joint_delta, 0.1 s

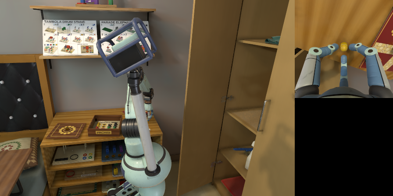R joints 112 41 99 14 45 -31, -227 -489 37, 0 0 -100, -2 -100 0, 32, tips 0 -24 147, 20 12 146, -20 12 147. Torso joints 169. Base. Camera 86 1085 858, -18 -91 -36, -98 19 1

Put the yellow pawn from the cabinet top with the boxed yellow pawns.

R497515504506481496495t500505500i496498500m505497500 B500500500
